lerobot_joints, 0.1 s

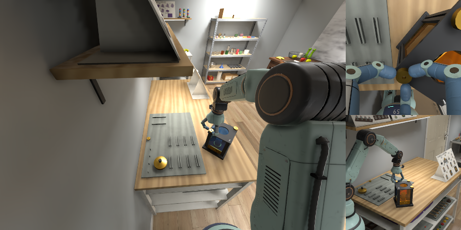R joints 7 24 99 0 53 115, 494 -64 179, -1 0 -100, -54 -84 1, 26, tips 0 -21 131, 19 7 132, -16 14 132. Torso joints 312. Base. Head -5 41. Camera 53 203 712, 75 -6 -66, -8 -100 0
{"j1.pos": 7.2, "j2.pos": 23.7, "j3.pos": 98.8, "j4.pos": 0.4, "j5.pos": 52.8, "j6.pos": 115.0, "grip.pos": 18, "thumb_x.pos": 0.0, "thumb_y.pos": -21.2, "thumb_z.pos": 131.4, "index_x.pos": 18.9, "index_y.pos": 6.7, "index_z.pos": 131.8, "middle_x.pos": -16.0, "middle_y.pos": 13.7, "middle_z.pos": 132.3, "t1.pos": 311.7, "forward.pos": 0.0, "left.pos": 0.0, "turn_left.pos": 0.0, "pan.pos": -4.5, "tilt.pos": 41.4}

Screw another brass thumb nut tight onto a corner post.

{"j1.pos": 5.6, "j2.pos": 22.8, "j3.pos": 97.5, "j4.pos": 0.5, "j5.pos": 55.0, "j6.pos": 109.4, "grip.pos": 21, "thumb_x.pos": 0.0, "thumb_y.pos": -23.9, "thumb_z.pos": 131.6, "index_x.pos": 21.5, "index_y.pos": 10.8, "index_z.pos": 131.8, "middle_x.pos": -20.7, "middle_y.pos": 13.4, "middle_z.pos": 132.4, "t1.pos": 311.7, "forward.pos": 0.1, "left.pos": 0.0, "turn_left.pos": 0.0, "pan.pos": -4.5, "tilt.pos": 41.4}
